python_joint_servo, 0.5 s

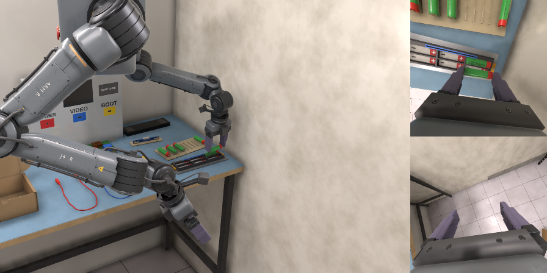R joints -55 6 24 131 -39 -37 -156, 219 -317 203, 53 11 -84, 16 -99 -3, 94. L joints 15 23 -13 65 -52 -69 -8, 454 350 65, -1 15 -99, 91 40 5, 64. Torso joints 657. Base. Camera -37 -1276 969, 24 86 -45, 97 -24 6
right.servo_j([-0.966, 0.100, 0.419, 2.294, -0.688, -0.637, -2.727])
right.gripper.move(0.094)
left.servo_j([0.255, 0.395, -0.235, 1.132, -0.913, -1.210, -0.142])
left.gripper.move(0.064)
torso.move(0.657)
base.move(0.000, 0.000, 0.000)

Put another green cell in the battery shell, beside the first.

right.servo_j([-0.965, 0.101, 0.420, 2.294, -0.690, -0.637, -2.724])
left.servo_j([0.315, 0.376, -0.284, 1.030, -0.907, -1.212, -0.200])
left.gripper.move(0.054)
